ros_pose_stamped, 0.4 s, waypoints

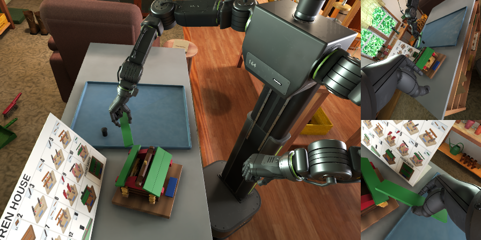R 569 -218 162, -15 40 -90, 92 -28 -28, 18, tips 13 17 105, 13 58 106, 6 38 53, -8 36 47, -18 35 43. L 408 256 326, 4 1 -100, -42 91 -1, 17, tips 12 -18 104, 12 -60 105, 6 -36 62, -8 -34 55, -18 -33 50. Base. Camera 793 385 861, -44 -53 -72, -83 55 11
right_pose: {position: {x: 0.5688, y: -0.2182, z: 0.1617}, orientation: {x: -0.799, y: -0.559, z: -0.053, w: 0.214}}
right_gripper: {position: 0.0180}
right_thumb: {thumb_x: 0.0129, thumb_y: 0.0174, thumb_z: 0.1047}
right_index: {index_x: 0.0129, index_y: 0.0583, index_z: 0.1056}
right_middle: {middle_x: 0.0057, middle_y: 0.0378, middle_z: 0.0533}
right_ring: {ring_x: -0.0081, ring_y: 0.0362, ring_z: 0.0472}
right_little: {little_x: -0.0183, little_y: 0.0350, little_z: 0.0430}
left_pose: {position: {x: 0.4080, y: 0.2562, z: 0.3256}, orientation: {x: -0.213, y: 0.977, z: 0.001, w: 0.019}}
left_gripper: {position: 0.0173}
left_thumb: {thumb_x: 0.0124, thumb_y: -0.0185, thumb_z: 0.1040}
left_index: {index_x: 0.0123, index_y: -0.0604, index_z: 0.1054}
left_middle: {middle_x: 0.0056, middle_y: -0.0363, middle_z: 0.0623}
left_ring: {ring_x: -0.0085, ring_y: -0.0342, ring_z: 0.0552}
left_little: {little_x: -0.0181, little_y: -0.0329, little_z: 0.0501}
base: {forward: 0.0000, left: 0.0000, turn_left: 0.000}

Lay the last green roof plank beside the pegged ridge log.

right_pose: {position: {x: 0.5965, y: -0.1101, z: 0.1689}, orientation: {x: -0.883, y: -0.403, z: -0.074, w: 0.230}}
right_gripper: {position: 0.0028}
right_thumb: {thumb_x: 0.0137, thumb_y: 0.0272, thumb_z: 0.1033}
right_index: {index_x: 0.0141, index_y: 0.0487, index_z: 0.1033}
right_middle: {middle_x: 0.0057, middle_y: 0.0378, middle_z: 0.0532}
right_ring: {ring_x: -0.0081, ring_y: 0.0363, ring_z: 0.0470}
right_little: {little_x: -0.0180, little_y: 0.0350, little_z: 0.0437}
left_pose: {position: {x: 0.4078, y: 0.2563, z: 0.3256}, orientation: {x: -0.213, y: 0.977, z: 0.001, w: 0.019}}
left_gripper: {position: 0.0171}
left_thumb: {thumb_x: 0.0122, thumb_y: -0.0183, thumb_z: 0.1040}
left_index: {index_x: 0.0121, index_y: -0.0605, index_z: 0.1054}
left_middle: {middle_x: 0.0056, middle_y: -0.0364, middle_z: 0.0617}
left_ring: {ring_x: -0.0085, ring_y: -0.0342, ring_z: 0.0547}
left_little: {little_x: -0.0176, little_y: -0.0329, little_z: 0.0500}
base: {forward: -0.0001, left: 0.0002, turn_left: 0.000}
